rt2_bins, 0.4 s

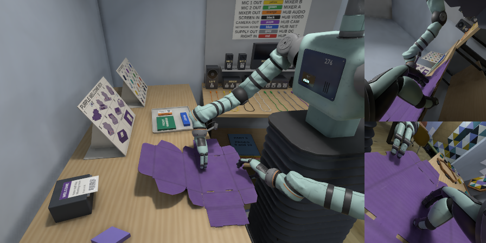R 458 -39 15, 0 0 -100, 8 100 0, 36, tips 12 15 105, 17 64 105, 3 64 105. L 305 37 22, 37 -52 -77, -44 63 -64, 38, tips 14 -13 105, 18 -64 105, 4 -64 105. Base. Camera 601 625 590, -8 -87 -48, -100 10 -2

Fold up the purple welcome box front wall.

0 128 128 128 128 128 128 130 128 128 128 129 128 128 128 128 128 141 129 156 132 130 143 179 128 127 128 128 128 128 128 128 128 128 128 128
